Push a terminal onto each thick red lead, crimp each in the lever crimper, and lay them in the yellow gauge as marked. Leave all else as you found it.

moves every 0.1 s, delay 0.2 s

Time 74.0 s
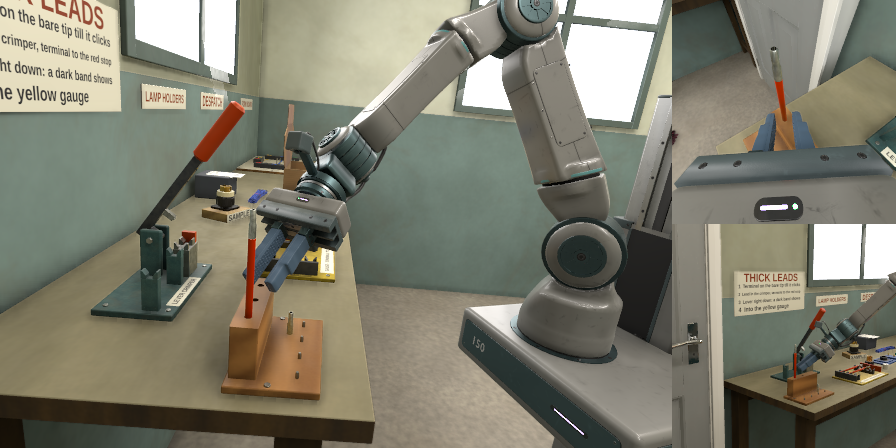C515 R481553367462559429412500548022e565461434

R497505495
R494510489
R492513485
R492511486
R495507491
R498503496
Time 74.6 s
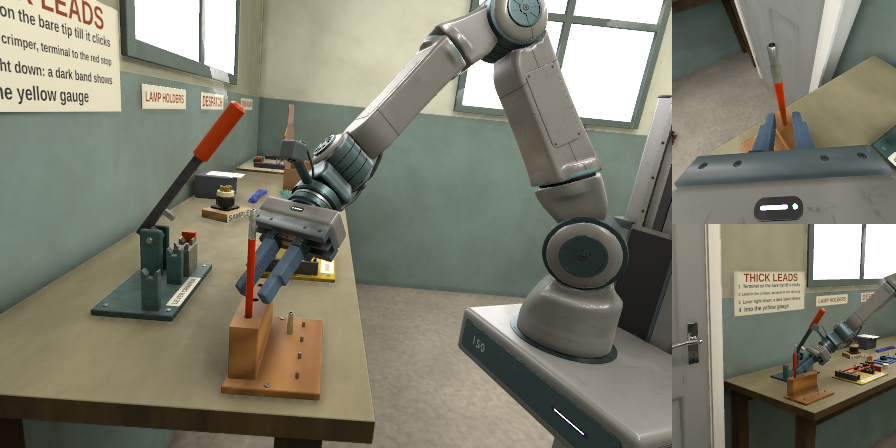C515 R479557362462559429412500548022e559464435

hold
hold
R500500500500500500478
hold
hold
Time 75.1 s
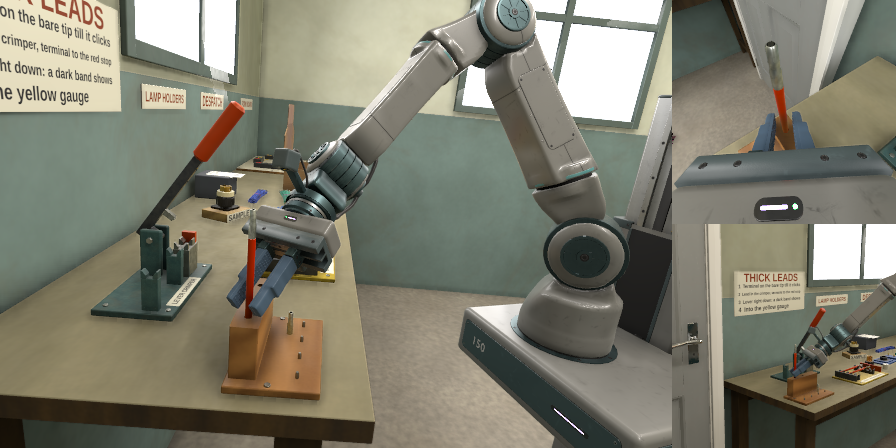C515 R478558361462559429412500548020e558465435

hold
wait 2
R500491500
R500479500
R501461500
R500451501499501499500
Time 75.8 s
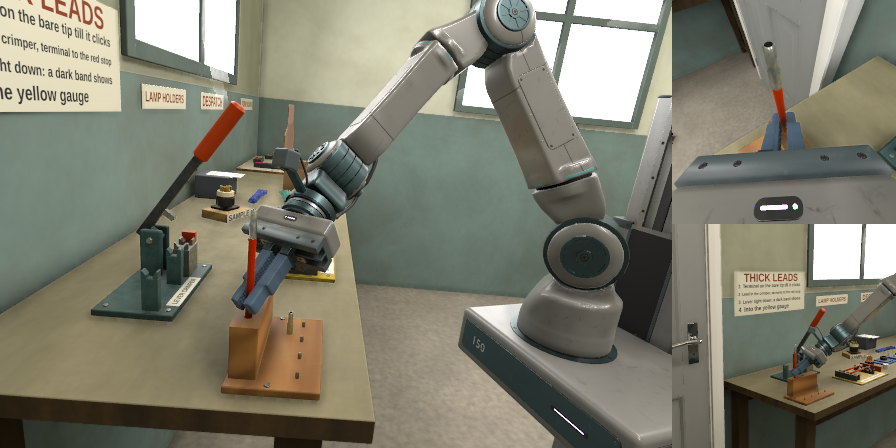C515 R478556361462559429412500548007e560463434

R496456505494506493500
R491471508488512486500
R485489513482517481500
R483501516480520478500
R481508518479522477500
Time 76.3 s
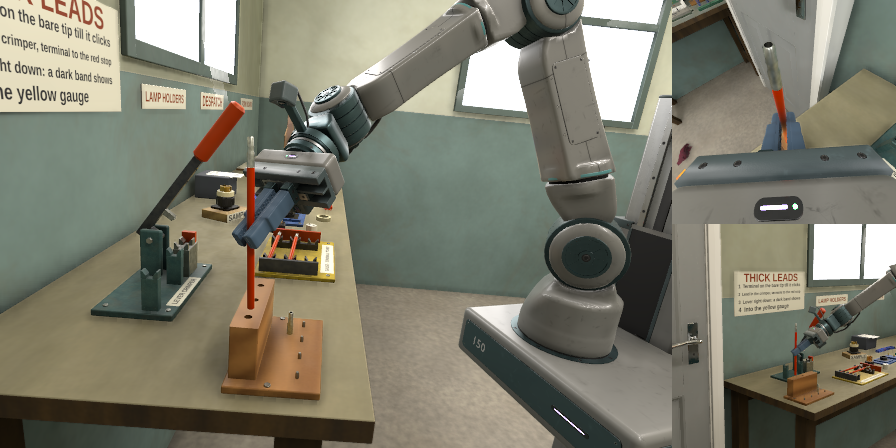C515 R476537363461557427419516556007e569458429

R480509519480522476500
R479511521480522476500
R479512523480522477500
R478514525480522477500
R476514526480523477500
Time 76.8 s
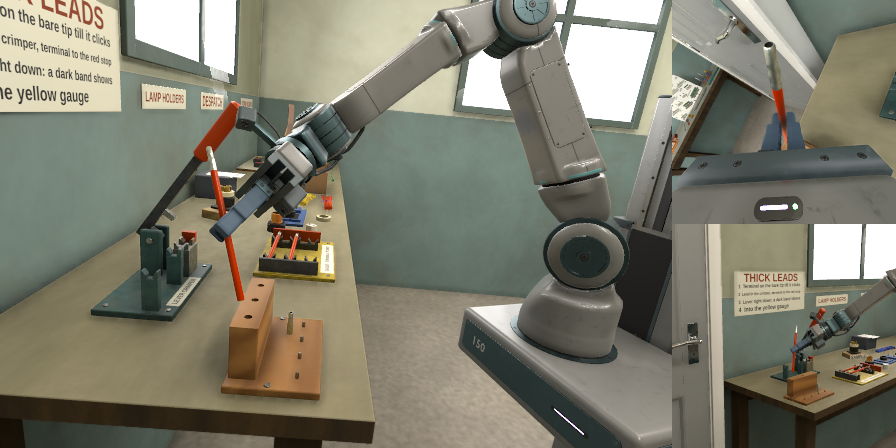C515 R466542372455548425461565565007e561463435

R474515528481523476500
R473517530481523476500
R472518532482523477500
R471520534482523477500
R471521535482523477500
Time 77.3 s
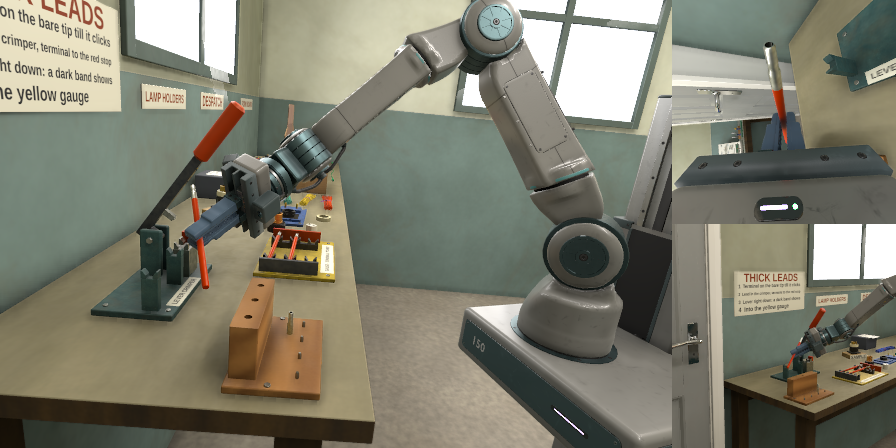C515 R453549386445545430517589543007e552470441

R471522535483523477500
R476518529487518482500
R484512520491512488500
R492506511496507494500
hold
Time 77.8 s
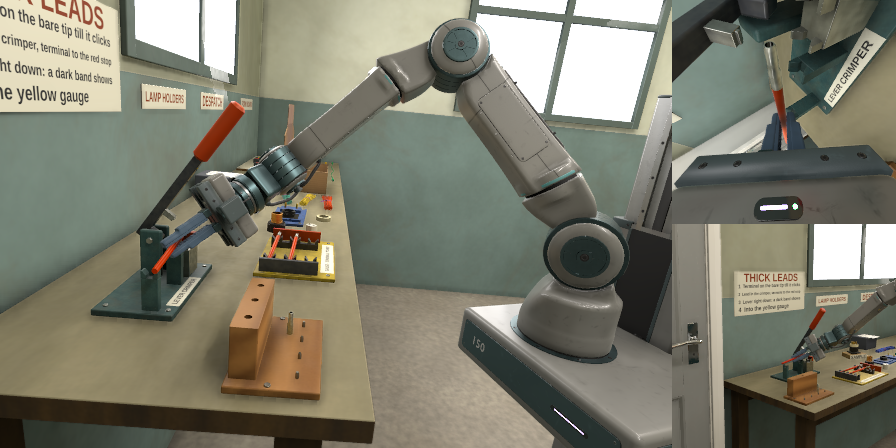C515 R439559402438549438558581506007e544477445

hold
hold
hold
R497502499500500499500
R495505499
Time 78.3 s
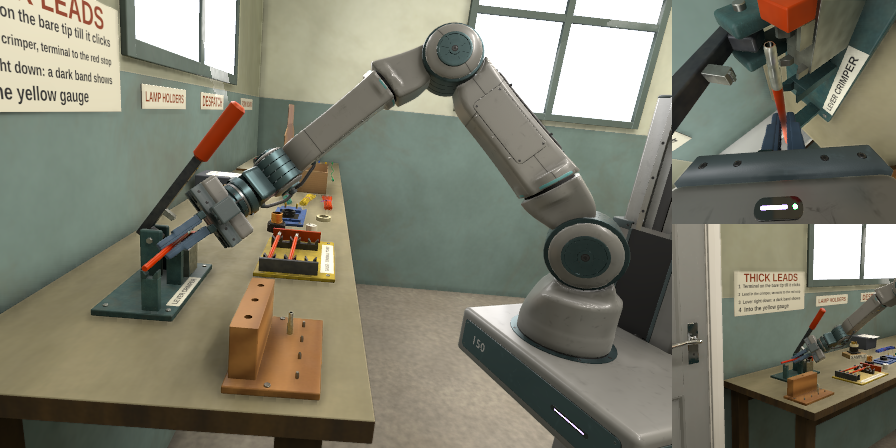C515 R438560404437550440561579502007e544477444

R496510499
R499513500
R500511501
R500508501
R500504502
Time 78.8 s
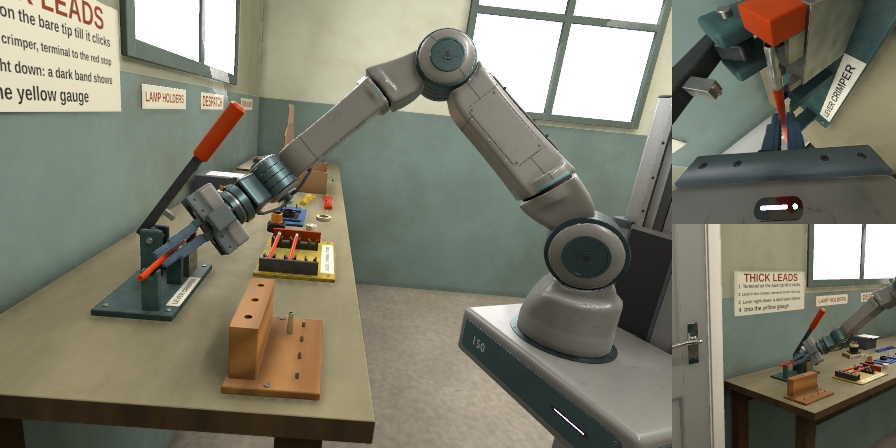C515 R436565403438551440562579502007e541480445

R500502504
hold
R501501502499500500513
hold
hold
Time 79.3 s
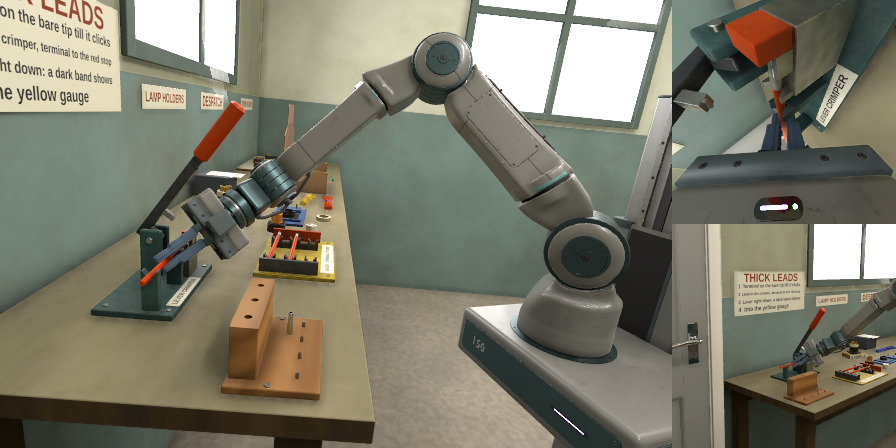C515 R436566404438550440562579502020e541481446

R500499500
hold
hold
hold
R506495506501500498500
R515489514501501496500
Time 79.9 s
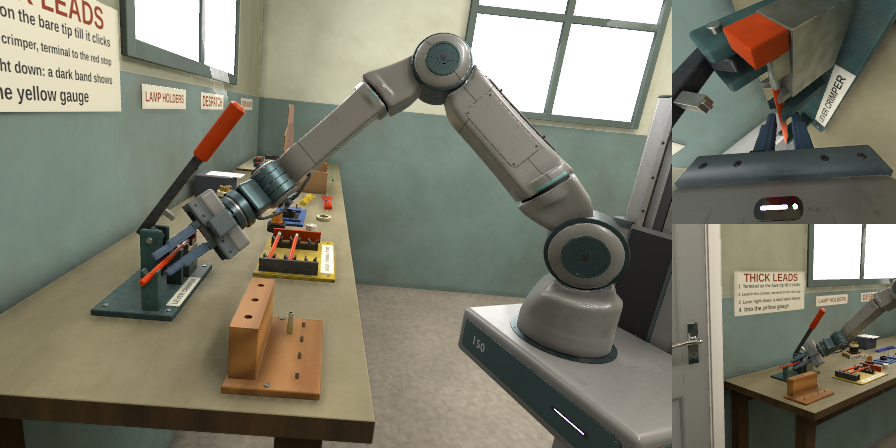C515 R437566405438550440562579502020e541481446

R528478525502502494500
R538472534503503492500
R541465540504503490500
R539462540504503490500
R529455539504503490500
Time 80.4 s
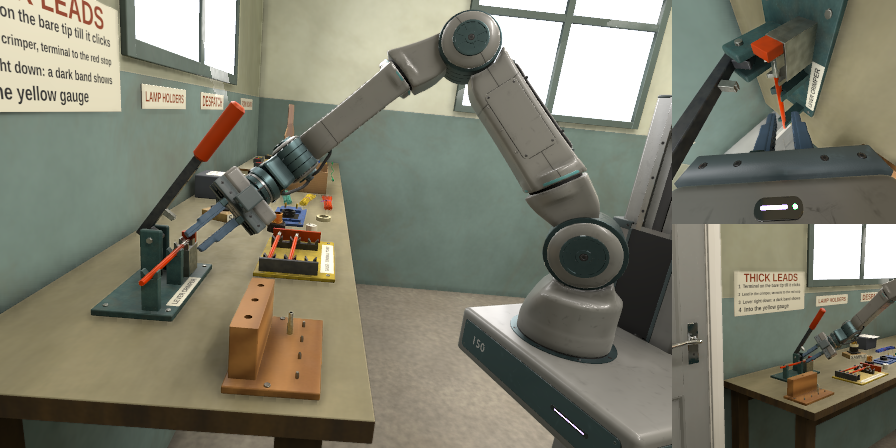C515 R450555418442559444570571502020e555468442

R518447536503503490500
R501441530503502492500
R487440524503502493500
R476440518503502495500
R472441513503502496500
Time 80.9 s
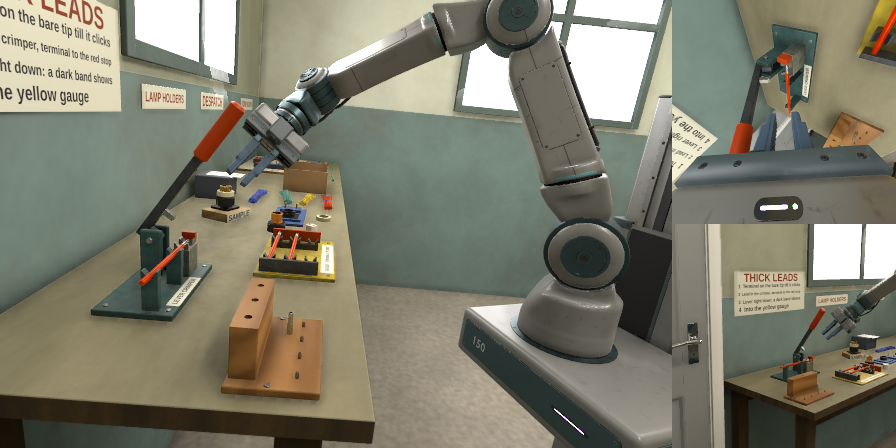C515 R456529435449570451580560503020e565461436

R475446504502502496500
R483454493502502495480
R496471477502501495500
R508488467502501495500
R516503471501501496500
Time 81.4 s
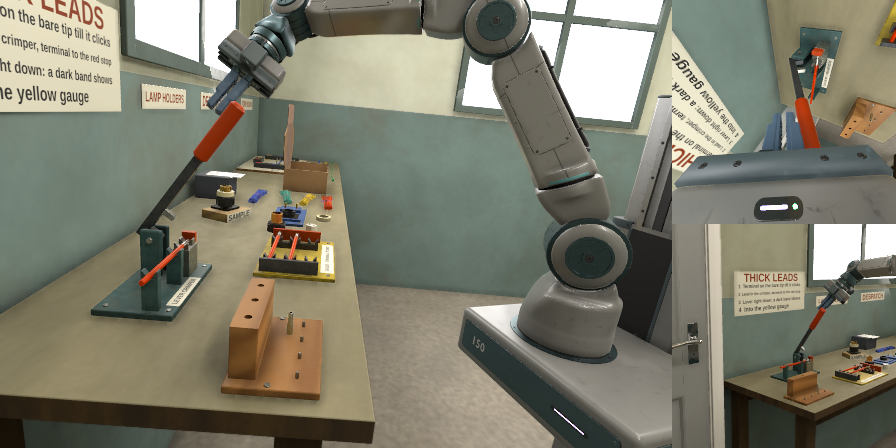C515 R446504434454577456585553503000e558465434

R519511483502501497500
R526518495504502497500
R533524499506503497500
R541533500509504496500
R544541501511505495500
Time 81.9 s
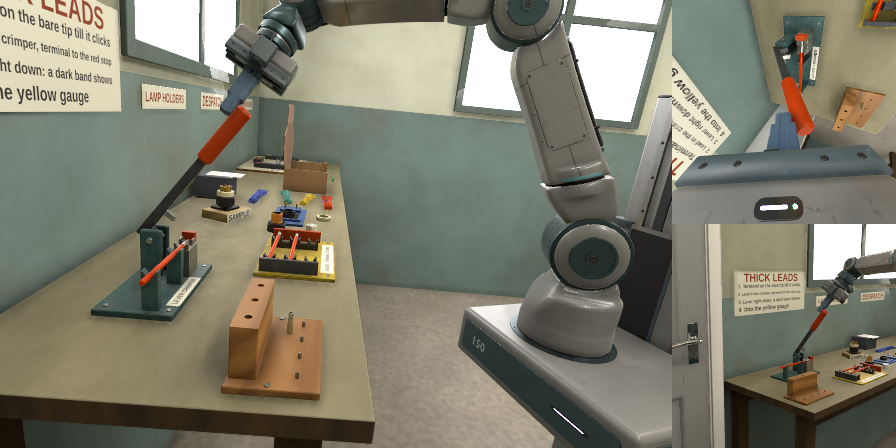C515 R458510426457582462588548502000e568458427

R543548501512506494500
R540551501512506494500
R534554500512505494500
R529555499511505494500
R521549499509504494500
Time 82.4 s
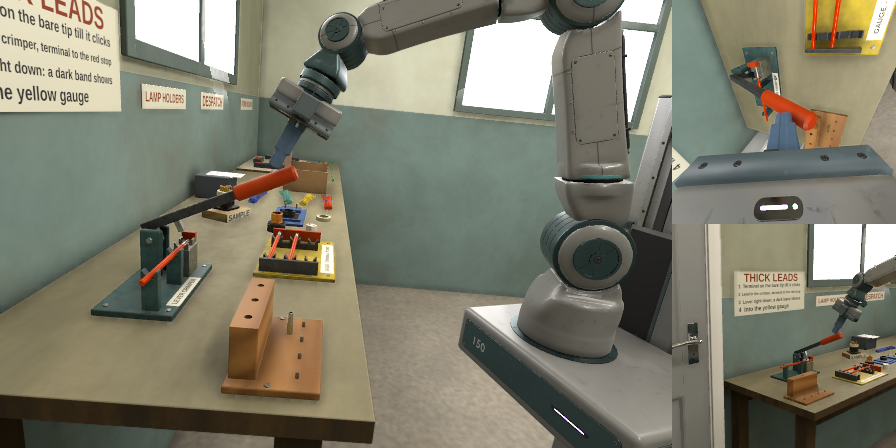C515 R478533427460590484591541503000e583453421

R514541499507503495500
R508533499505501496500
R505529499503501497500
R504526499502501498500
R503525499502501498500
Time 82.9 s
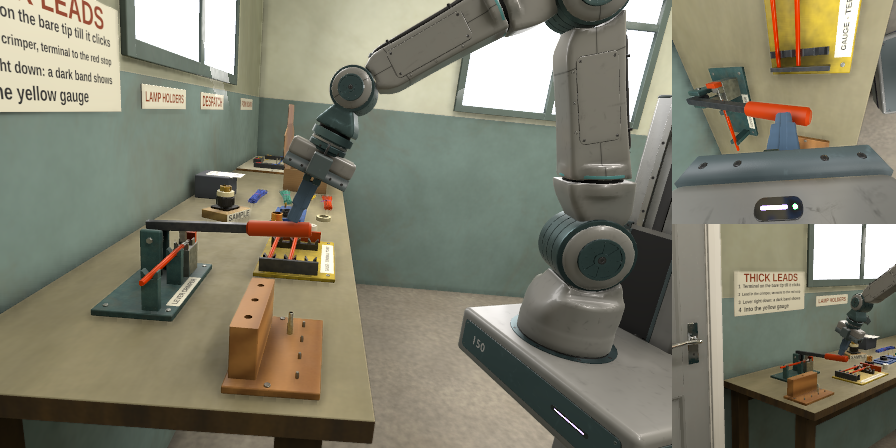C515 R484551427465593497593536503000e581454420

R502520499
R502519499
hold
hold
R501510499
R499498499501501496500
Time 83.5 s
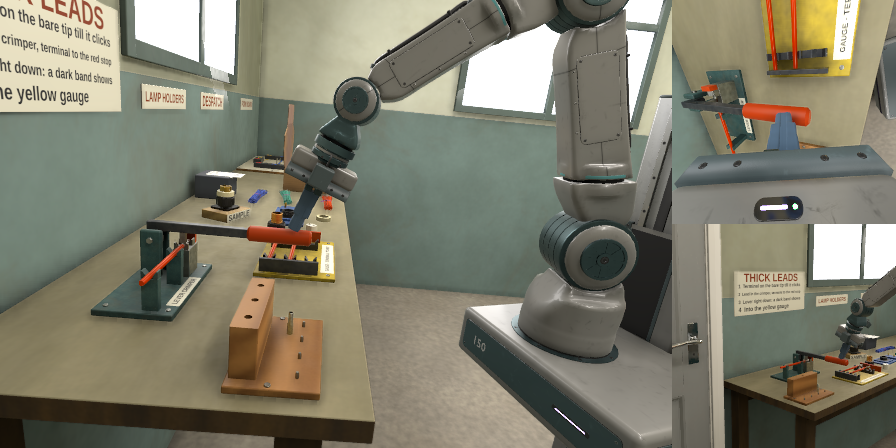C515 R485553427463593500593537503000e581454419

R495477498504502498500
R488454498506503501500
R480443498507503502500
R473443498508503502500
R465445498509504503500
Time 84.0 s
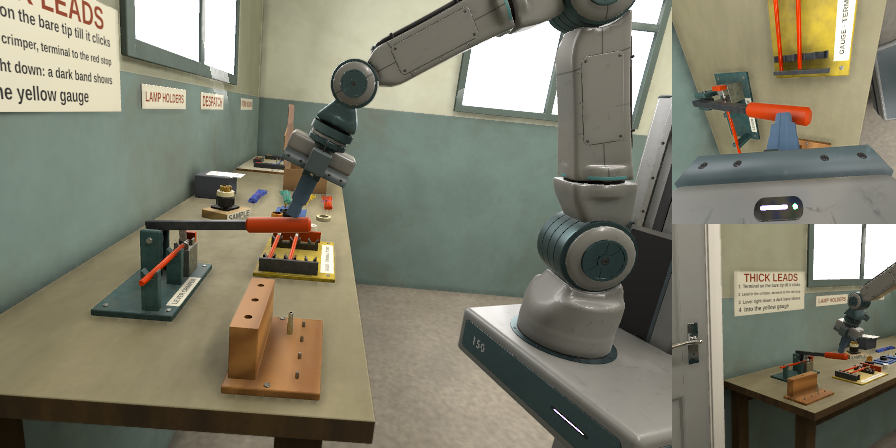C515 R482541427464593507593536503000e585453418

R460449498509504504500
R454454499509504504500e467509498
R452459500509504503500
R457466500507504503500
R466475499505503502500
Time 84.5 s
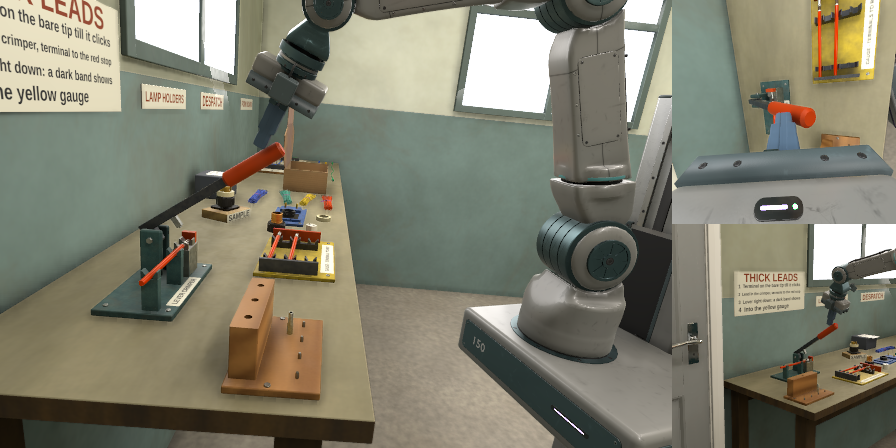C515 R464514426460588524591541503000e573456416

R476484490503502502500
R482494479502501501522
R487517470499500499500
R488539470497499497500
R489556474496499495500
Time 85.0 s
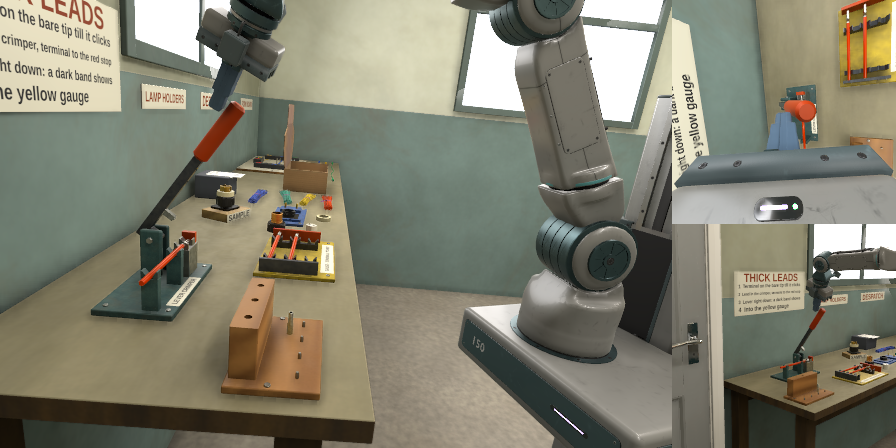C515 R450506421459585532590543503015e561462412

R490560476496498495500
R491561478495498495500
R491561479495498495500
R491560482496499495500e474519498
R490557485497499496500
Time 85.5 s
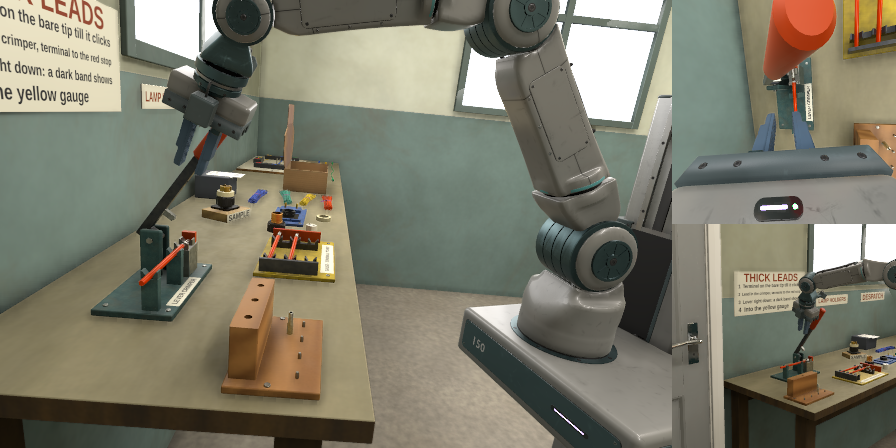C515 R445534408465591524594535502022e550468408

R491544493498499497500
R493529498
R496513501499500500500
hold
hold
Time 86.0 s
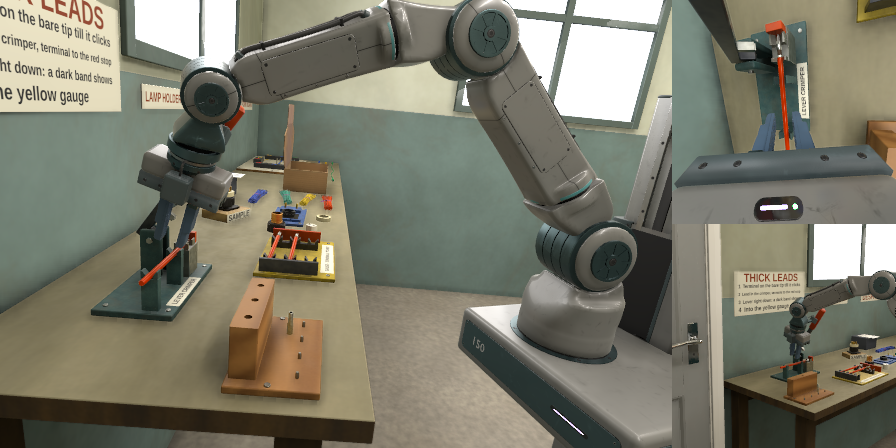C515 R441557403470593521595530503022e541476407

hold
hold
R497509502
R494518504
R492524505
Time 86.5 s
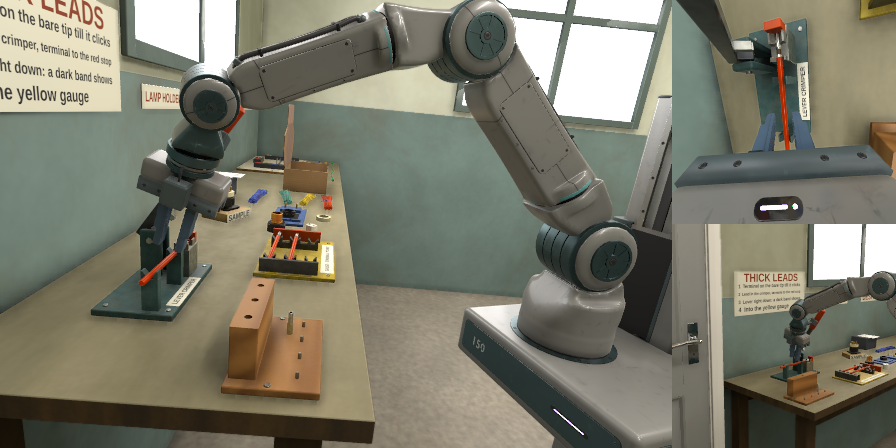C515 R440558403470593520595530502022e540476407

R493521505
R496513503
hold
R500500500
R500500500500500500478
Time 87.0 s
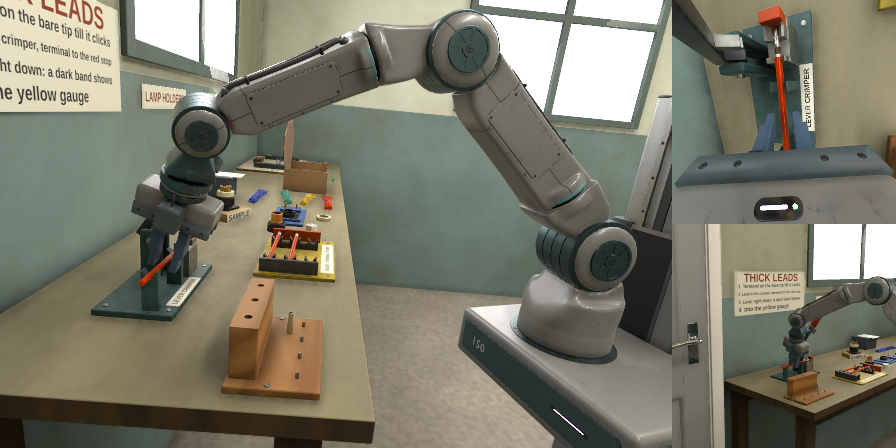C515 R438566405470593520595530502022e536480407

hold
hold
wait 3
R500490499
R503482501
R517482510501500501500
